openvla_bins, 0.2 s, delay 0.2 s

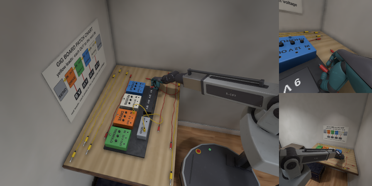R 103 -39 1253, -38 73 56, -33 -68 66, 10, tips 19 28 102, 17 69 105, 6 36 87, -9 32 78, -18 32 70. Base. Camera 902, -1 -69 -72

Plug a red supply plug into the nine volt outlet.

128 128 128 128 128 128 0 128 130 128 128 126 128 128 127 126 128 128 127 128 128 127 128 128 128
